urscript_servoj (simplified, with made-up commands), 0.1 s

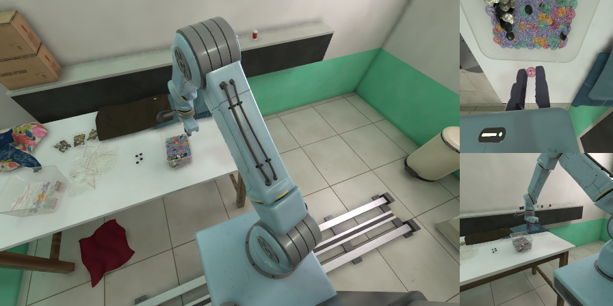R joints -15 40 -5 100 3 47 68, 573 135 740, -2 12 -99, 98 17 0, 15. Torso joints 360. Camera 8 159 1337, 54 -20 -82, -35 -94 0
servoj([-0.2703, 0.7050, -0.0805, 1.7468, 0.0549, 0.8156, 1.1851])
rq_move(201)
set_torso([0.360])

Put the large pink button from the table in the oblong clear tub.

servoj([-0.3745, 0.7273, -0.1208, 1.7058, 0.0272, 0.8345, 1.2754])
rq_move(255)
